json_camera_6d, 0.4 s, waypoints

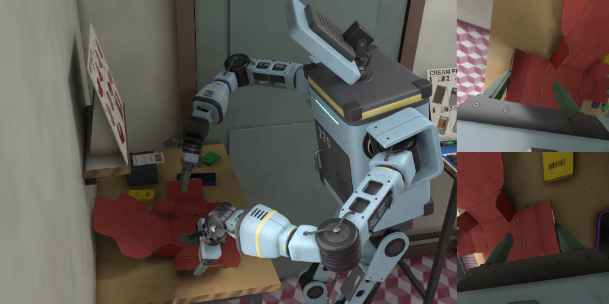R -157 118 1837, -23 97 7, -16 -11 98, 84. L -91 298 1521, -37 60 71, -16 -80 58, 84. Base. Camera 1089, 0 -87 -50
{"right": {"position": [-0.157, 0.118, 1.837], "rotation": [-0.960, -0.218, -0.177, -0.156, -0.108, 0.982], "gripper": 0.084}, "left": {"position": [-0.091, 0.298, 1.521], "rotation": [-0.916, -0.101, -0.389, -0.160, -0.795, 0.585], "gripper": 0.084}, "base": [0.000, 0.000, 0.000]}

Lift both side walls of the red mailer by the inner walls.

{"right": {"position": [-0.157, 0.133, 1.841], "rotation": [-0.953, -0.217, -0.213, -0.165, -0.222, 0.961], "gripper": 0.080}, "left": {"position": [-0.092, 0.309, 1.533], "rotation": [-0.921, -0.128, -0.368, -0.166, -0.724, 0.669], "gripper": 0.080}, "base": [0.000, 0.000, 0.000]}
